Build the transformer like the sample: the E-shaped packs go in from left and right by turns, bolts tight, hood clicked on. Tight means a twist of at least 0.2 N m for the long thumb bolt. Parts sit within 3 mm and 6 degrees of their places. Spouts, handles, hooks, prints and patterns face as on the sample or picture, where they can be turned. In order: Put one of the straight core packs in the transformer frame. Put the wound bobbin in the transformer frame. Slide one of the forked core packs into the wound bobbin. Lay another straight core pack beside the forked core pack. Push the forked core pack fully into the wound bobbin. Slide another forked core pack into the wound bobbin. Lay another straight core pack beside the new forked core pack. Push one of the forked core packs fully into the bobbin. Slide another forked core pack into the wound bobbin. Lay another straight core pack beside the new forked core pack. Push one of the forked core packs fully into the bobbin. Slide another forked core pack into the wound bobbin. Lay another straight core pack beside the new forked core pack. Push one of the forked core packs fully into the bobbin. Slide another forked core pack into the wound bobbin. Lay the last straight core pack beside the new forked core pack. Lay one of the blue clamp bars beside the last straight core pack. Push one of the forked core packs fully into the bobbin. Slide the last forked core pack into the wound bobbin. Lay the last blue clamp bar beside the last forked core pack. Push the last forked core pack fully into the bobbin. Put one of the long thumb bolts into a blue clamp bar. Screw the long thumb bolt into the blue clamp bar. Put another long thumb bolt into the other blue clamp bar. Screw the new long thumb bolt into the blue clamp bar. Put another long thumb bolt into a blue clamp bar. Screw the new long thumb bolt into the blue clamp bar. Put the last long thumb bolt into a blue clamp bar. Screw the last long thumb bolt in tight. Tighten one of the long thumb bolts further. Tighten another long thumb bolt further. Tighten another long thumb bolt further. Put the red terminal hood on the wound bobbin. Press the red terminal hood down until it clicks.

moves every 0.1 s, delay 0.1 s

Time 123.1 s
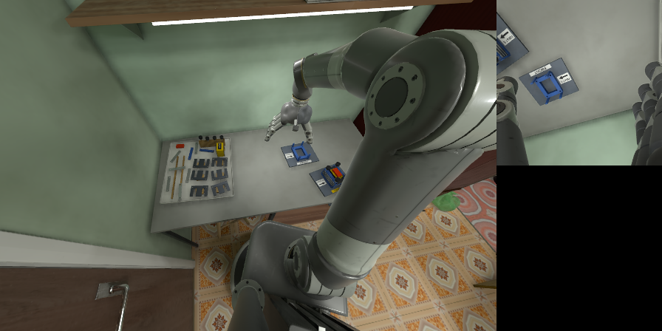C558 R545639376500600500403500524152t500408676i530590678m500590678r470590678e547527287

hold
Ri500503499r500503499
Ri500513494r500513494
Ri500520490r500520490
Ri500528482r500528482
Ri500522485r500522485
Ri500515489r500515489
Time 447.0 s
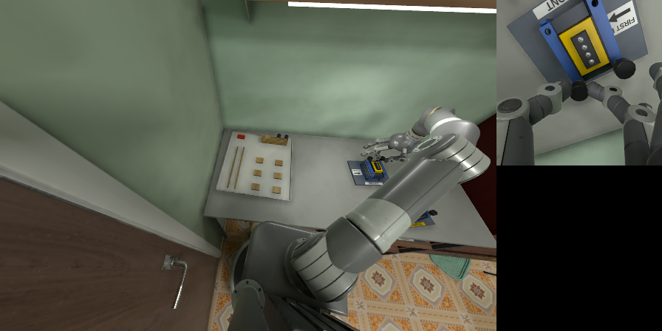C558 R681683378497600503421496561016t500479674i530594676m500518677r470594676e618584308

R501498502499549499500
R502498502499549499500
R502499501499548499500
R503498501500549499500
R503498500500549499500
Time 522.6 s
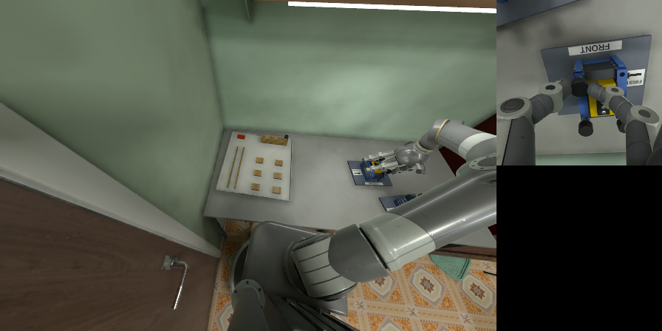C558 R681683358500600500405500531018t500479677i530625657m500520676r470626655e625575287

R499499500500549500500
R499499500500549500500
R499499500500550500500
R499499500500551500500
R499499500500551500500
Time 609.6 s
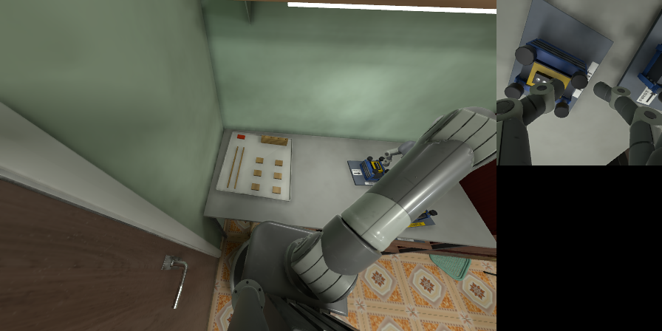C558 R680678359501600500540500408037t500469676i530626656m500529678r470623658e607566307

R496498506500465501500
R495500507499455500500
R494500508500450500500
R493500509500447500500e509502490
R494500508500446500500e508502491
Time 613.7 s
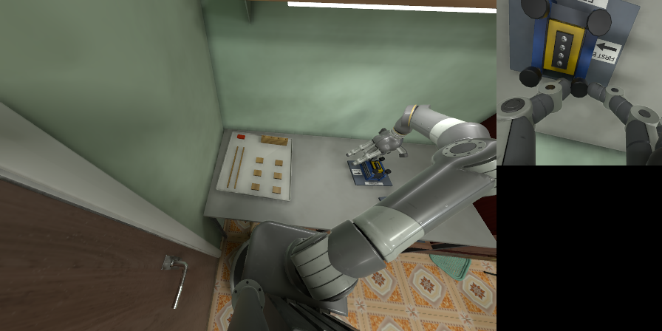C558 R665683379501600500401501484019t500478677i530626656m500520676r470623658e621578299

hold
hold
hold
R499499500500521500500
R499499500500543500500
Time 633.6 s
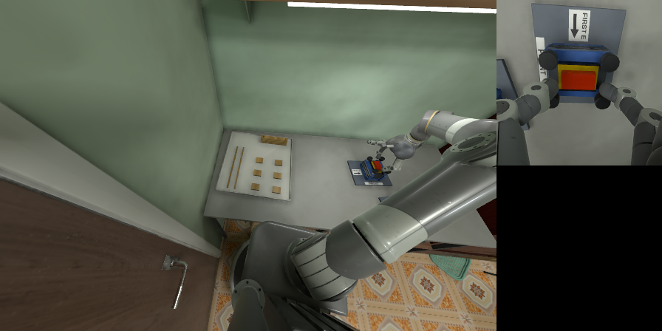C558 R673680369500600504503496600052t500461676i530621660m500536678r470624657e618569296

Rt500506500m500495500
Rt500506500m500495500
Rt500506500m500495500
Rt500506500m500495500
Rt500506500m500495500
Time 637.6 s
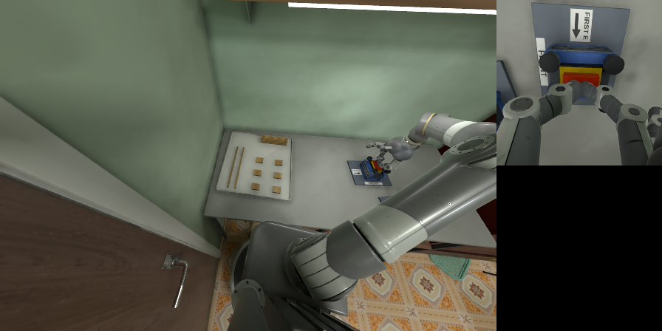C558 R674682369500600504503496600000t500493673i530607669m500509676r470608670e620571296

Rt500530482i500492504r500493504
Ri500492504r500494503
R500514502t500488503i500518488m500508502r500518488
R500509502t500480503i500522486m500515502r500520487
R499503502t500478503m500518502r500517489
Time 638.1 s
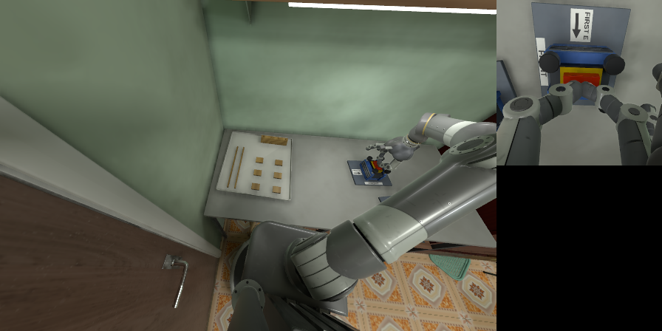C558 R674682369500600504503496600000t500493673i530600673m500509676r470602673e619571296

R499498500500501500500t500477504i500510492m500517502r500512490
R499494498500504500500t500479504i500507495m500514502
R500495499501514500500t500484502i500505496m500505500
R501498500501523500500t500496500m500501500
R500499500500528500500t500503500
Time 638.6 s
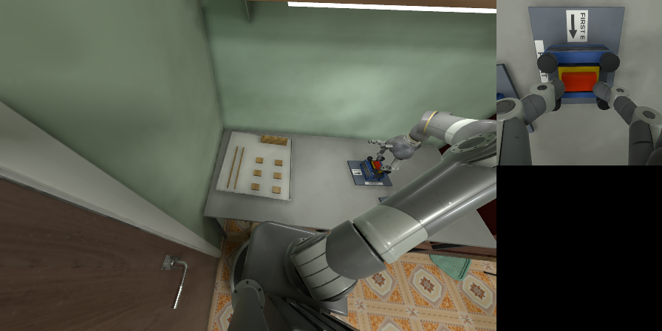C558 R673680369501600504513496599039t500467676i530625657m500529678r470624657e617569296

R500499500500531500500i500503497m500499500
R499499501500531500500t500504500m500499500
R499500500500531500500
R499500500500531500500
R500500500500531500500e495499506
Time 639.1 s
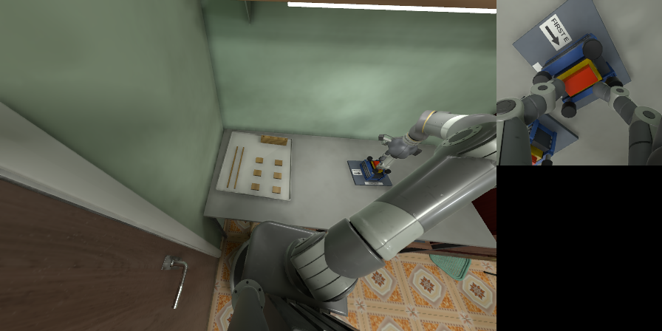C558 R673680369502600503566496575035t500470676i530622659m500528678r470624657e614567299

R500499500500531500500i500504496
R500499500500531500500
R499499501500531500500
R500500500499530500500
R500501500500524500500
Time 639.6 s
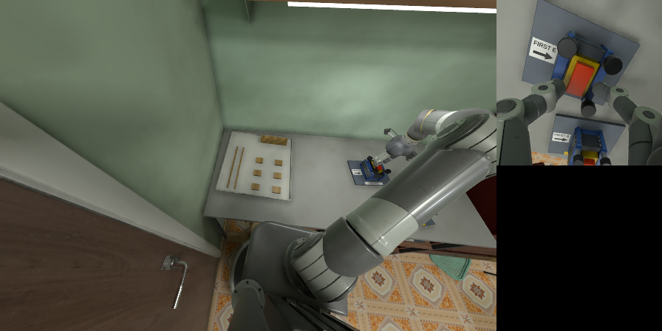C558 R673680369504600501597496524034t500470676i530622659m500528678r470624657e610566304

R500503501500516500500
R501505500500508500500
R500508500
R500509499
R500509500
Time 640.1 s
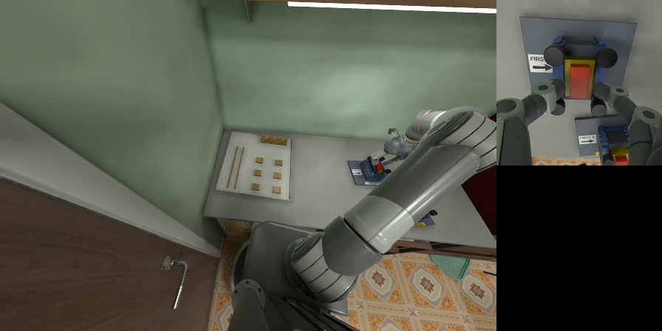C558 R673682369503600500600497497034t500470676i530622659m500527678r470624657e609567306

hold
hold
hold
hold
Rt500505500i500503498m500496500
R501500501t500506500m500495500
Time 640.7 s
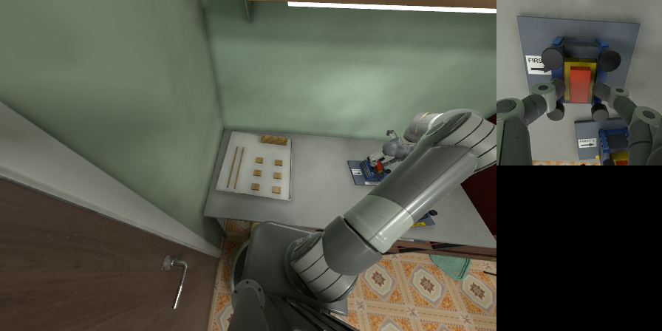C558 R673684369504600500600496497034t500470676i530622659m500527678r470624657e609568307

hold
Rt500506500m500495500
Rt500501500m500495500
Rm500495500
Rt500503499i500498502m500497499r500498502
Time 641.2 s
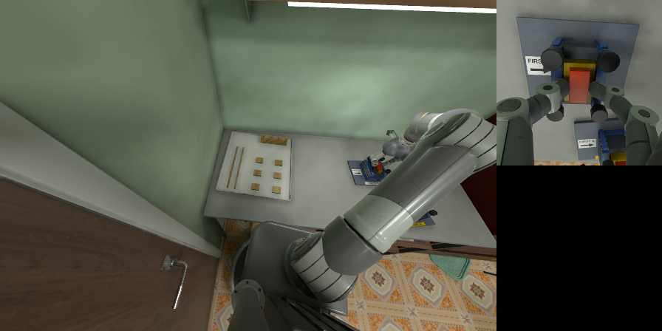C558 R673684369504600500600496497023t500475676i530624657m500522678r470624657e610569307

Ri500495504m500498499r500497503
Ri500494505r500496503
Ri500494505r500495504
Rr500495504
R500499500
R500498500i500498502r500497503
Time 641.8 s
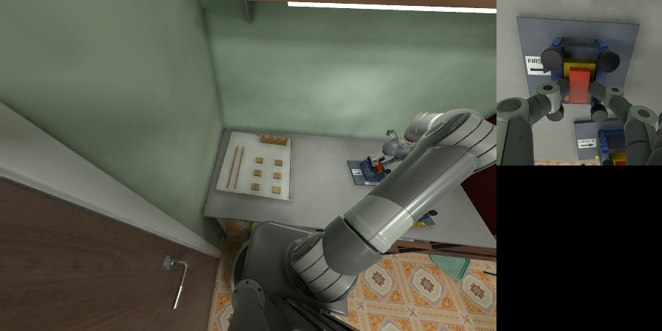C558 R673684369504600500600496497023t500476676i530618663m500522678r470619661e609569307

R500497500
R500497500
R500497500t500503499i500501499m500497499
Ri500502498m500497499
Rr500499500
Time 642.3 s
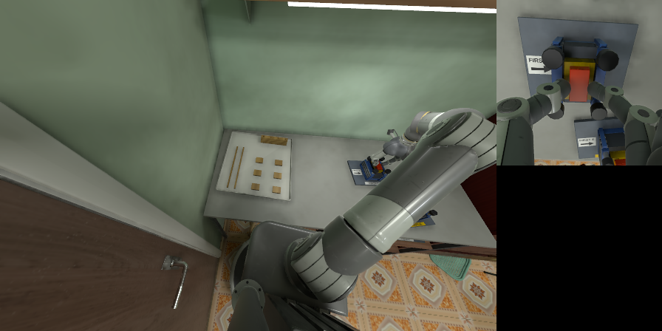C558 R673683369504600500600496497020t500477676i530616664m500521678r470616664e609568307

Ri500499500
Rt500502500i500498502
hold
Rt500496500i500501499m500504500r500503498
Rt500487501i500505496m500513501r500506496
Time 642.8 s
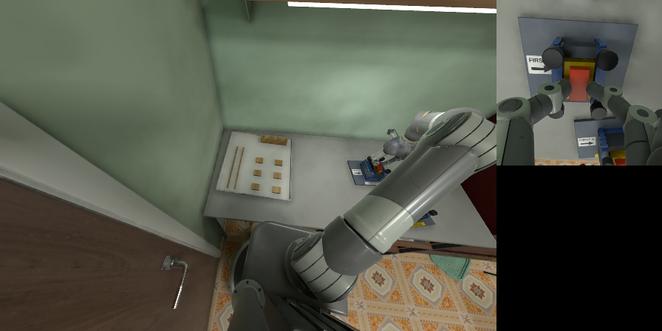C558 R673683369504600500600496497018t500478676i530617664m500519677r470615664e609568307

Rt500481500i500508493m500519501r500508494
Rt500483500i500510491m500517501r500507494
Ri500505496m500510500
Ri500504496r500502498
hold
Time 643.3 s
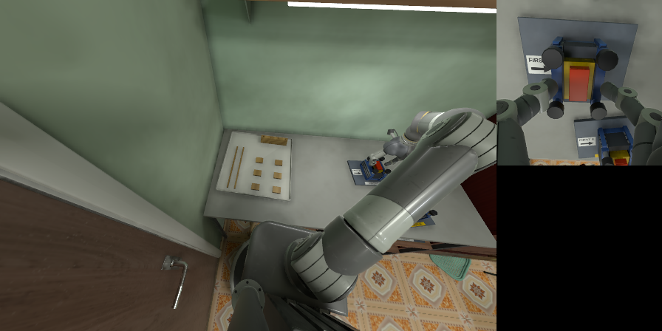C558 R673683369504600500600496497056t500459676i530622659m500539678r470624657e609568307

Ri500502498
hold
hold
R500495500
R500489499
R500480497e497490493
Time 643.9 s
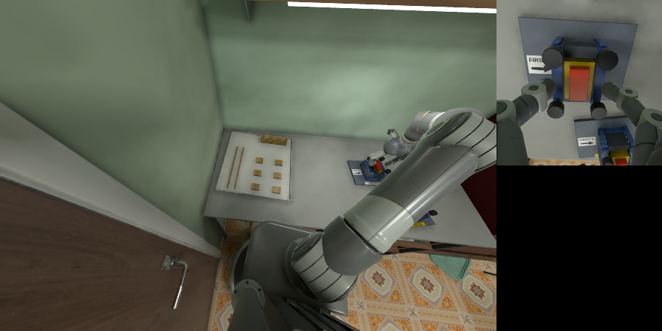C558 R673682369504600500600496497058t500458676i530625657m500539678r470624657e609568307

R499471493e495484489
R498466480e491475482
R497465467e488468475
R496464460e486467471
R496465461e485470472
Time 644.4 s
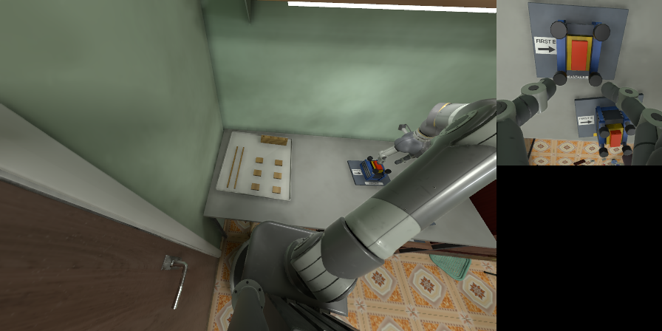C558 R672667361504600500600496497058t500458676i530625657m500539678r470624657e605556298

R496474470e488478480
R497484482e492488488
R499493492e497496495
R500498498499500500500
hold
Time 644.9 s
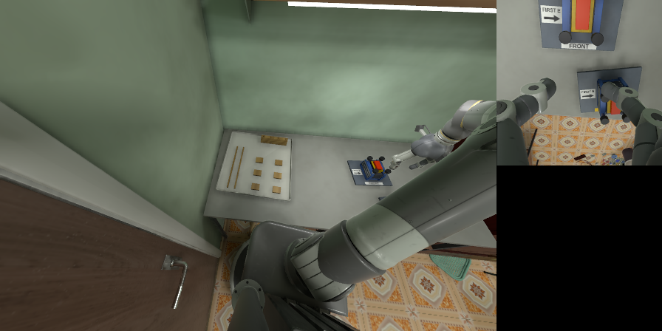C558 R671654347504600501600496497058t500458676i530625657m500539678r470624657e599545288

hold
hold
hold
hold
hold
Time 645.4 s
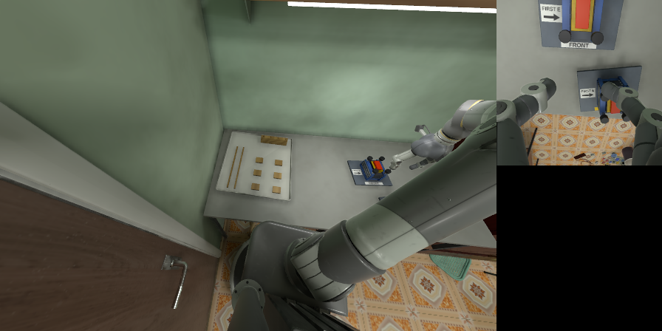C558 R671654347504600500600496497058t500458676i530625657m500539678r470624657e599545288

hold
hold
hold
hold
hold
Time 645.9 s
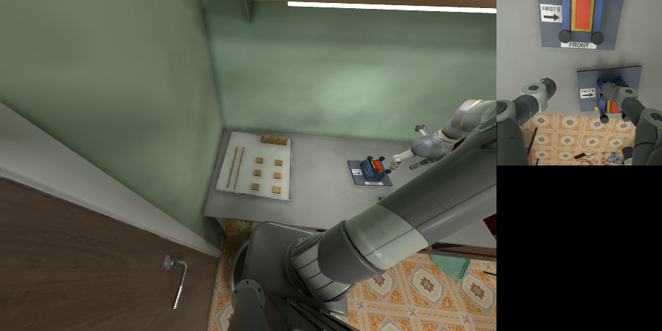C558 R671654347504600500600496497058t500458676i530625657m500539678r470624657e599545288

done
